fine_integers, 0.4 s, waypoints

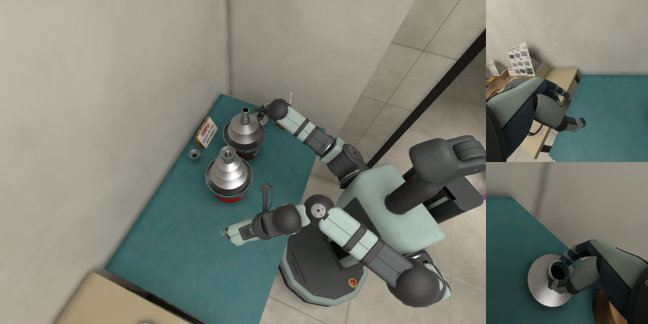R 157 -751 37, 30 -19 -94, -54 -84 0, 35, tips 13 8 105, 20 56 105, 5 55 106, -8 34 53. L 534 -101 410, 5 -37 -93, -99 -11 -1, 32, tips 13 -9 105, 13 -69 106, 6 -37 62, -8 -34 55. Base. Camera 599 99 1135, -19 -47 -86, -94 34 2
15727,-75068,3738,28795,-8377,5278,3463,1275,826,10453,1961,5587,10511,541,5512,10573,-820,3381,5267,53378,-10115,41033,21301,-19087,4232,3186,1254,-863,10472,1253,-6936,10563,560,-3683,6179,-841,-3419,5520,0,0,0

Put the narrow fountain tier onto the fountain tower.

15705,-74961,5525,28802,-8390,5300,1959,1382,2225,10353,1880,4950,10357,501,4660,10260,-820,3385,4986,53349,-10000,41078,21298,-19085,4247,3166,1242,-897,10471,1232,-7027,10558,561,-3684,6190,-843,-3419,5530,2,-2,0
